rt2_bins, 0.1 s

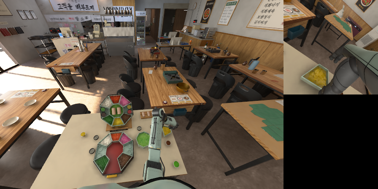R 617 153 904, 0 -1 -100, 68 -73 0, 103, tips 20 -5 149, 31 117 150, 8 117 150, -13 48 79. Base. Head 38 40. Camera 96 52 1684, 60 47 -64, 61 -79 0

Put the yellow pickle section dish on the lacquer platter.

0 129 129 126 128 128 128 27 128 128 128 128 128 128 128 128 128 128 128 128 128 128 128 128 128
